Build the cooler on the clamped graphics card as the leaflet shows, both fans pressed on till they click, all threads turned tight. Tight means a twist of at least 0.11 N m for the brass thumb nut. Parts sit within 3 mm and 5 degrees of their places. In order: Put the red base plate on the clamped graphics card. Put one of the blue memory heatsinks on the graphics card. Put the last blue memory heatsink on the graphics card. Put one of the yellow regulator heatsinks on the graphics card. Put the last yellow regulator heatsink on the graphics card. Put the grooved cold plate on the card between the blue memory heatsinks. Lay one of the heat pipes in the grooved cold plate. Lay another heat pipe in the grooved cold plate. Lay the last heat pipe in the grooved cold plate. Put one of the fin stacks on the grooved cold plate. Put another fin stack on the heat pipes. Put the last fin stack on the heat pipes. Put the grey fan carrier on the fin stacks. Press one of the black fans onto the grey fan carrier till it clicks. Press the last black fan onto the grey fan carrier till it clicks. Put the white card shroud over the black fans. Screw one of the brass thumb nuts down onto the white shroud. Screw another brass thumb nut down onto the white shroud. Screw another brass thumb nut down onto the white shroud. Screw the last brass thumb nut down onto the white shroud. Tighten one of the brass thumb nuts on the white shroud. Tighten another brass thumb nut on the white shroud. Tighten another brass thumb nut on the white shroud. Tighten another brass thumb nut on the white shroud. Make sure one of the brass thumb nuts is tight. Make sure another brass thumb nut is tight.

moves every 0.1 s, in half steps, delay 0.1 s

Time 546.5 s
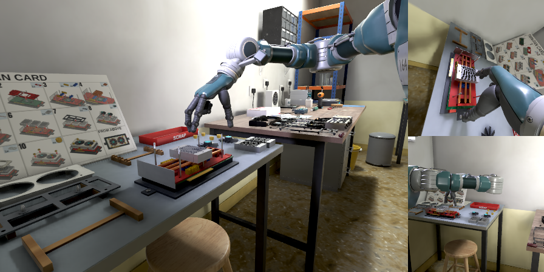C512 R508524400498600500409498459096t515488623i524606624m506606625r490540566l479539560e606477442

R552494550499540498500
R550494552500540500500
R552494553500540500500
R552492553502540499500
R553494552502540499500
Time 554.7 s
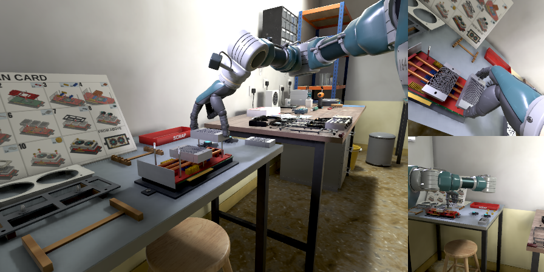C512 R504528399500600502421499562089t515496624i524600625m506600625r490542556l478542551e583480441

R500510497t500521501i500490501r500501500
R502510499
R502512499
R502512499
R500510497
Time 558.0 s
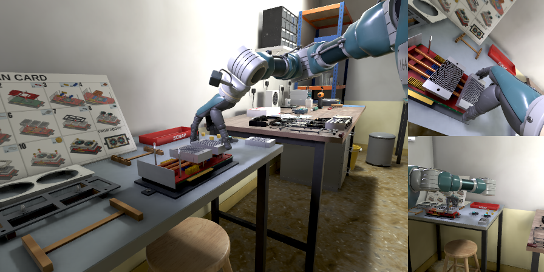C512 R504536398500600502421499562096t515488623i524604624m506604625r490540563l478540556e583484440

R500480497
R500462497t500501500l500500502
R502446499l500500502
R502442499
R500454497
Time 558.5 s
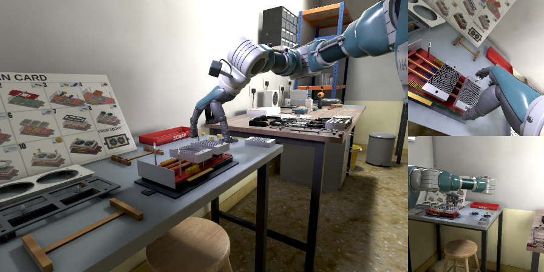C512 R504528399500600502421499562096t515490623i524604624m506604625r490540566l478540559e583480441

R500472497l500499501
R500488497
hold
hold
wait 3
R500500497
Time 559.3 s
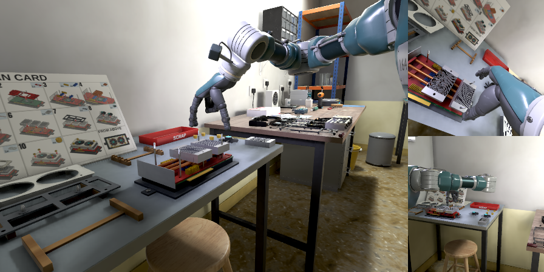C512 R504524399500600502421499562096t515490623i524604624m506604625r490540566l478539560e583479441

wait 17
R500498497t500501501i500499501m500499500
R503490500500494500500t500510501i500491501m500493500
R508484506500488500500t500515501i500485501m500488500
R521484518500478500500t500513500m500488500
R532492528500470500500t500501500i500501500m500499500
R541500538500464500500t500507500i500497500m500495500r500500499l501501499
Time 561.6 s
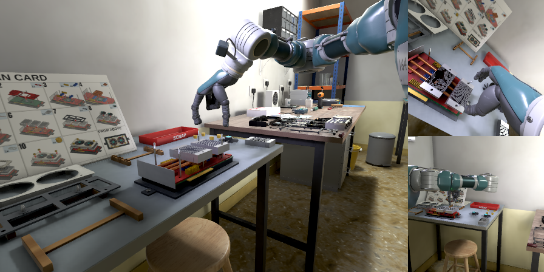C512 R507521402500600502414499550073t515504624i524591626m506592625r490540566l478539560e592477442

R544508541500462500500t500502500m500495500r500500501l501500500
R545512543498460501500t500503500i500497500m500495500
R544514541498460501500t500501500m500499500r500500501
R545516543500460500500t500508500i500498500m500497500r500500498l500500499
R544518541499458498500t500499500i500499500m500499500r500500499
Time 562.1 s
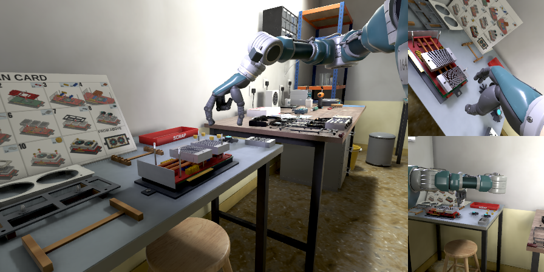C512 R518524413500600502402499519065t515509625i523589626m506588625r490540566l479539560e618474441

R545518543499458498500t500502500m500498500
R545518543500460500500t500496500i500499500m500501500r500500501
R544516541500460500500l500500501
R543516543500460500500
R543516543500458500500
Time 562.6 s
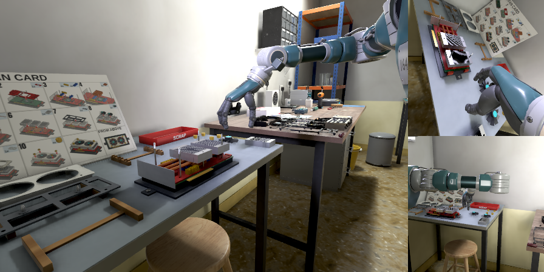C512 R529529424500600501401500484065t515507625i523587626m506587625r490540566l479539560e633470436

R544518541500458500500
R544518541500458500500
R544518541500458500500
R544516541500458500500
R544516541500458500500
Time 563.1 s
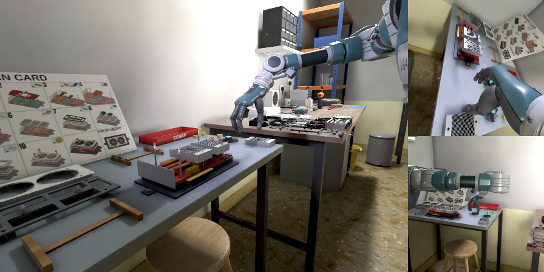C512 R540533435499600501413500451065t515507625i523587626m506587625r490540566l479539560e638469434

R544518541500458500500
R541520541500460500500
R536522535499462498500
R531522529500468500500
R521520518502476499500
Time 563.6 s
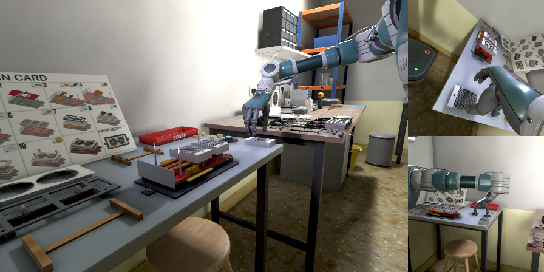C512 R549539445499600500433499425065t515507625i523587626m506587625r490540566l479539560e635470435

R514516509502484499500
R505510503
hold
R500498497500500500500
R500498497
hold
R500504497
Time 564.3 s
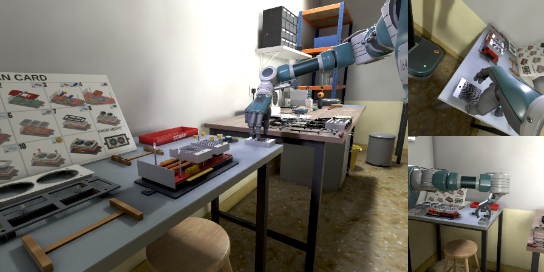C512 R551541447500600500439499421065t515507625i523587626m506587625r490540566l479539560e633471436

R500516497
R500524497
R500526497
R502518496
hold
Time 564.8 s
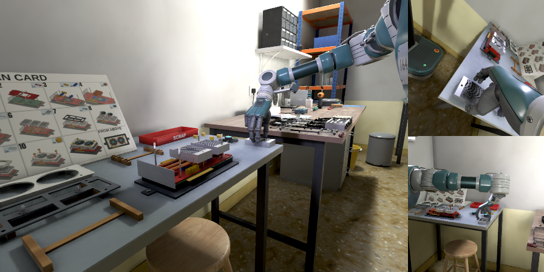C512 R551546447500600500439499421065t515507625i523587626m506587625r490540566l479539560e632472436

hold
R500498497
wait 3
Rt500504500i500496500m500494500
Rt500510500i500491500m500489500
Rt500511500i500489500m500489500
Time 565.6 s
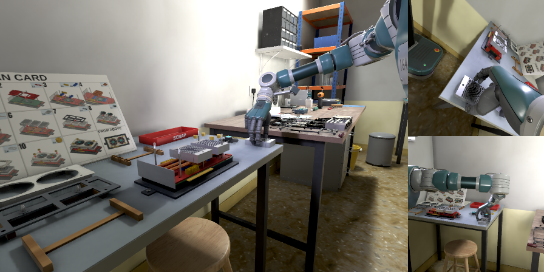C512 R551546447500600500439500421061t515509625i523585626m506584625r490540566l479539560e632472436

Rt500503500i500499500m500499500l500500499
Rt500509499i500499499m500497499r500500497l500500498
Rt501516498i499496499m500494498l501500497
R500490497t501516498i499494499r500500497
R500474497t501518497i499490499m500489498r500500497l501501497
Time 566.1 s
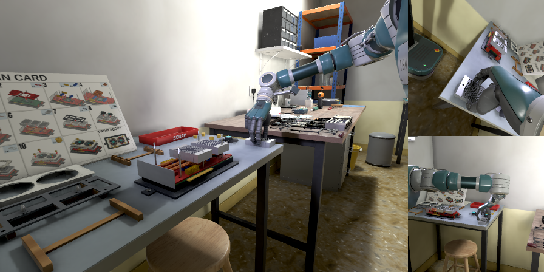C512 R551546447500600500439500421052t515514625i523581625m507581625r490540564l479539558e632472436

R499450496i500490499r500500497
R496426493r500500497l500500498
R484414479r500500497l500500498
R467412460
R449430438m499490498r500501497l500501498
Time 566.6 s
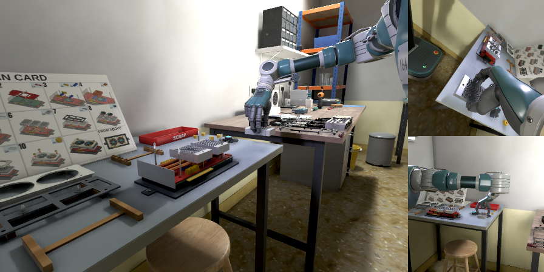C512 R549531445499600500439500421051t516514624i524580625m507580625r491540559l479540554e634470435

R435452426
R428472417e458506518
R425482414r499501499l500501499e449504521
R426486413e443504520
R426486413e436506518
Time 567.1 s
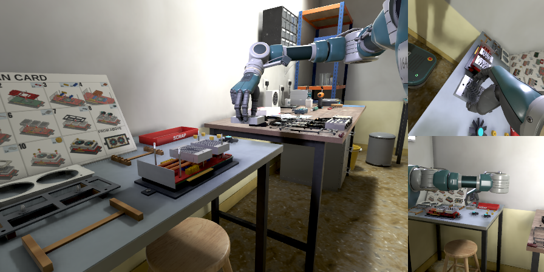C512 R532522426500600500439500421051t516514624i524580625m506580625r490541557l478541552e623471440

R426486413r500502499l500501499
R426486413
R426488413
R426486413
R425486411e403500502
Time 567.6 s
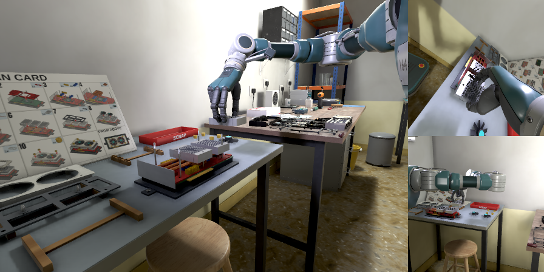C512 R514519405500600500439500421051t516514624i524580625m506580625r490543556l478542551e603473443

R425486411e405498498
R426488413e403492492
R428488414
R426488416
R425490414
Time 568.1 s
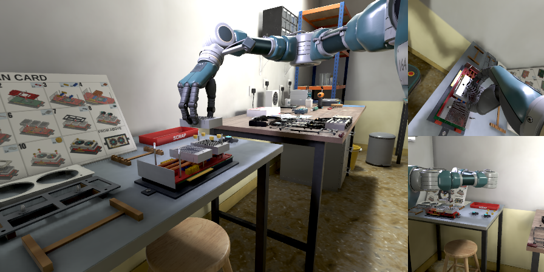C512 R495516383500600500439500421051t516514624i524580625m506580625r490543556l478542551e577472440

R432500419
R441514429
R458526449e448504477
R478528472e471510485
R492520488e489510494
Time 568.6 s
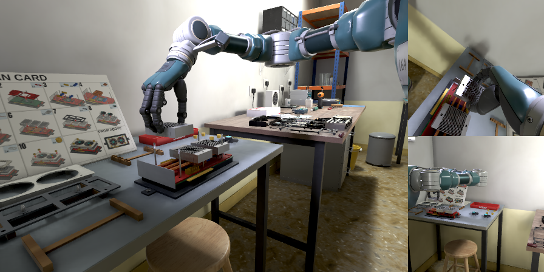C512 R480519367500600500439500421051t516514624i524580625m506580625r490543556l478542551e560473433

R500510494
hold
hold
hold
R502500499
R501504502501500502500
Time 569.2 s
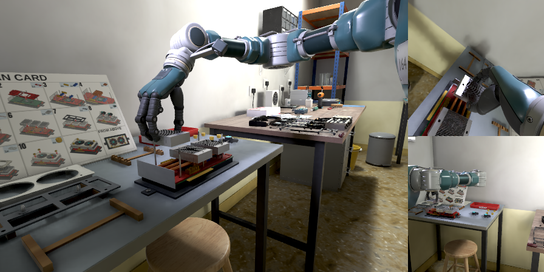C512 R480522366500600499439499421051t516514624i524580625m506580625r490543556l478542551e560474433

R501508502503500503500
R502510499
R502512496
R500512497
R500510497
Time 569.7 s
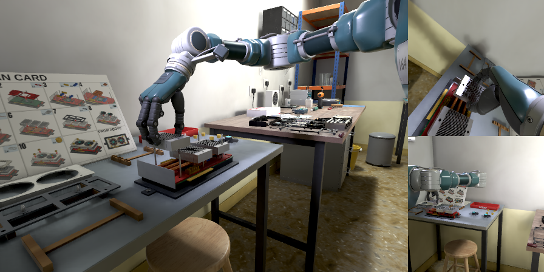C512 R480524367498600500439499421051t516514624i524580625m506580625r490543556l478542551e560475433

R500510497
R500510497
R502510499
R502510499
R503510497t499518497
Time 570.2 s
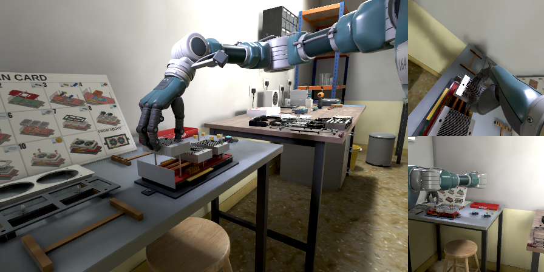C512 R480527367498600500439499421051t516514624i524580625m506580625r490543556l478542551e560477433

R500510497
R500510497
R500512497
R500512497
R500510497
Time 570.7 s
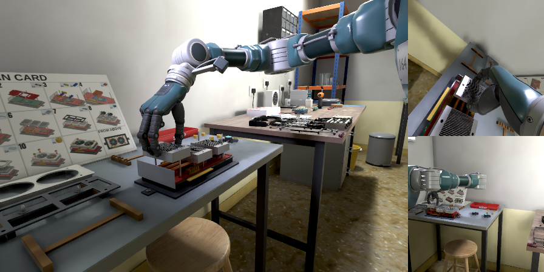C512 R480530367499600500439499421051t514514624i524580625m506580625r490543556l478542551e560478433

R500508497t502518497
R500510497
R500510497
R502510499
R502510499
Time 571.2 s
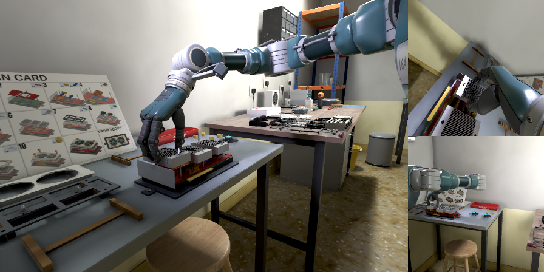C512 R480533367498600500439499421051t515514624i524580625m506580625r490543556l478542551e560480433

R502512499
R500510497
R500510497
R500498497
hold
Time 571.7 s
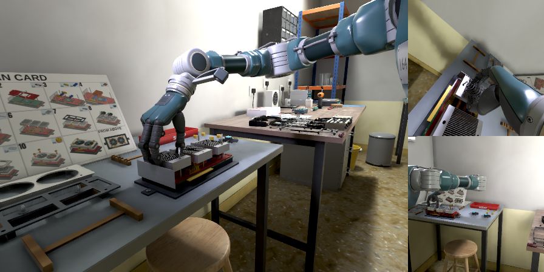C512 R480535367498600500439499421051t515513624i524579625m506579625r490543556l478542551e561481433

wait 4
Rt500514499i499494500m500493499
Rt500505500i500498500m500498500
R500500497t500499500i500501500m500501500
Rt500499500i500502500
Rt500499500i500503500m500502500
Rt500498500i500504500m500503500
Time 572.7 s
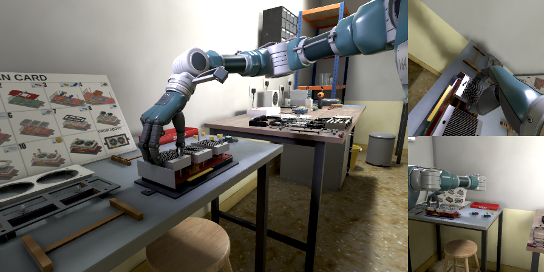C512 R480535367498600500439499421054t515511624i523579625m506580625r490543556l478542551e560481433

Rt500496500i500506500m500505500
Rt500497500i500507500m500506500
Ri500507500
Ri501508500m500505501
R499498496i501508500
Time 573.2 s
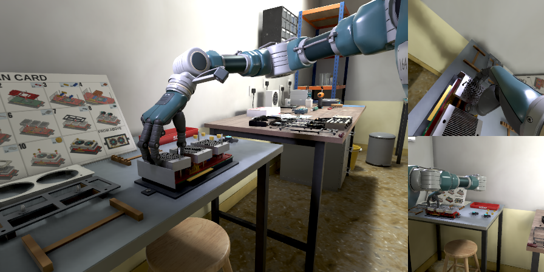C512 R480535367498600500439499421059t515507624i523581625m506583625r490543556l478542551e561481433

R499490496i501509500m500505501
R500480494
R500476494i500503500m500502500r500499501l500499501
R503476497t500501500i500497500m500498500r500499502l500500503
R502486499i499496500r500498506l500499504
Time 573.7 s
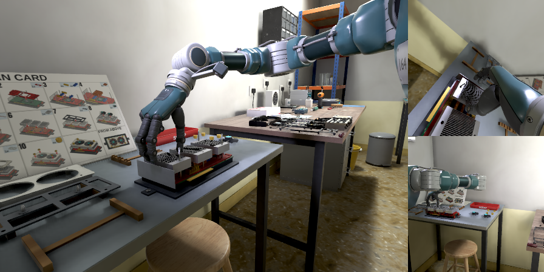C512 R480531366498600500439499421066t515507624i524589625m506588626r490543556l478542551e560479433

R502494499r500499504l501498506
Rr500499506
Ri500499500r500499505l500499502
Rr500499503l500500502
Ri500501500m500499499
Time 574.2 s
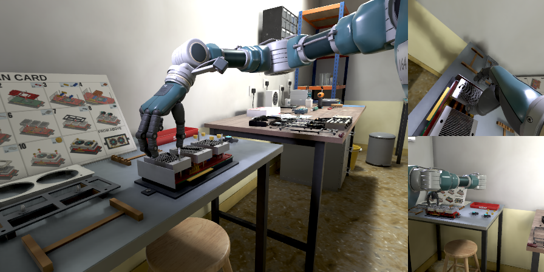C512 R480530367498600500439499421062t515508624i523585625m506586626r490540565l478540558e560479433

Rt500495500i498506501m499488496
Rt500488500i495514500m499470481
Rt500483499i494517499m499464463r500500501
Rt500485499i494513498m500474461l501499501
Ri498506498m500490472
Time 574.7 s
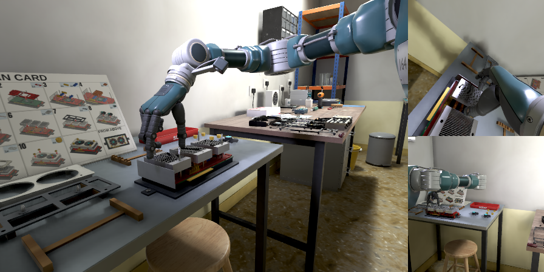C512 R480530367498600500439499421067t515494624i518602625m505550596r490540565l478540559e560479433

Rt500496499i498502499m501497486
Rm501498493
hold
R500496497500502500500t500503501i499490502
R495488494500506500500t500509502i500485502
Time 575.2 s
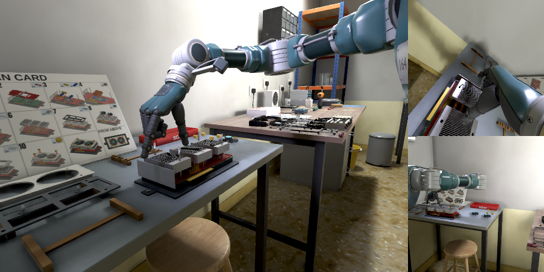C512 R480530367498600500439499421072t515487623i515606624m506543575r490540566l479539560e560479433

R485480489500512500500t500511501i500484501
R466482479500520500500t500512500i500488500
R448490474500526500500t500510500i500488500
R433500466500532500500t500511500i500488500
R427504463500536500500t500513500i500489500e438488459
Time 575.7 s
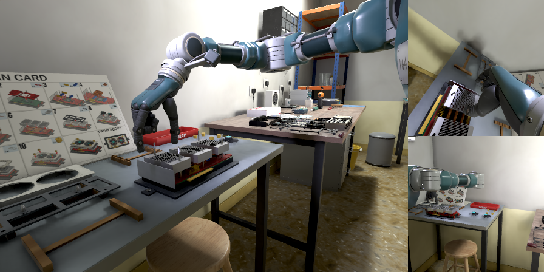C512 R472527363499600500428499431044t515504624i515582625m506543575r490540566l479539560e553477429

R426510461500538500500t500511500i500495500
R425510462501538502500t500510500i500497500
R425514462501538502500t500501500i500495500m500501499l500500499
R423512461501538502500t501506499i501490498m500500498r500501498l500500498
R426514461500538500500t500502500i500501500m500501500r500501500l500501500
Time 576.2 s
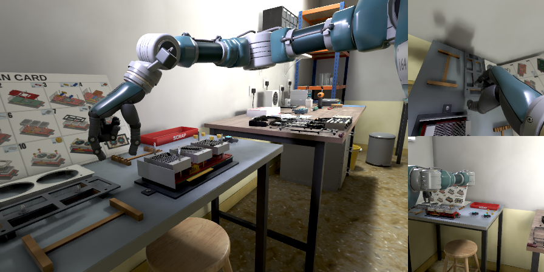C512 R453529354500600500409500458026t515517625i515572625m506543574r490540566l479539559e537476415

R426516461500538500500m500500501r500500501l500500501
R427522463501538502500i499505501l500500501
R432528464501538502500
R442534471501534502500e458512425
R457538479500528500500
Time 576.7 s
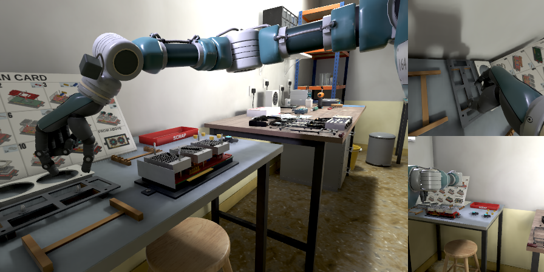C512 R435535345500600500401500489024t515519625i515574626m506543574r490540566l479539560e524479397

R477534489501520502500
R492526494500514500500
R500512497
hold
hold
